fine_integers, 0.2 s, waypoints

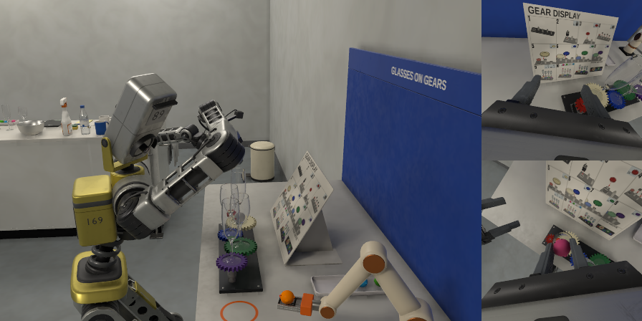R 397 34 319, 44 24 -87, 49 -87 1, 31. L 443 229 241, 69 -53 -50, -61 -79 0, 79. Base. Camera 5 -1307 769, 28 91 -31, 95 -30 -2
39747,3422,31903,-28285,-7441,-7574,3082,44334,22917,24125,23403,-7960,13550,7878,0,0,0

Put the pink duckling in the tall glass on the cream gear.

40109,3618,31603,-28280,-7443,-7573,2801,44335,22918,24119,23404,-7957,13548,7878,-19,-6,1
